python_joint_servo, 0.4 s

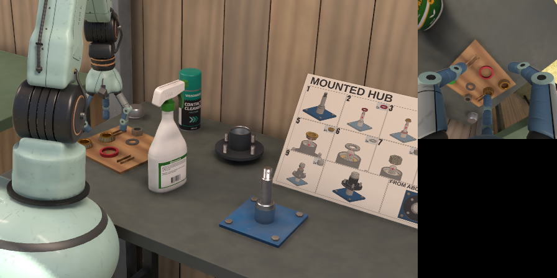R joints -26 12 130 -7 32 -68, 308 152 119, -1 -1 -100, -15 99 -1, 84, tips 0 -50 147, 43 25 147, -43 25 147. Torso joints 279. Base. Camera -923 -937 856, 76 48 -43, 54 -84 2
arm.servo_j([-0.446, 0.207, 2.270, -0.117, 0.557, -1.184])
arm.gripper.move(0.084)
arm.move_thumb(0.000, -0.050, 0.147)
arm.move_index(0.043, 0.025, 0.147)
arm.move_middle(-0.043, 0.025, 0.147)
torso.move(0.279)
base.move(0.000, 0.000, 0.000)

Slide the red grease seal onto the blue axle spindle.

arm.servo_j([-0.450, 0.453, 2.125, -0.135, 0.450, -1.322])
arm.move_thumb(0.000, -0.050, 0.146)
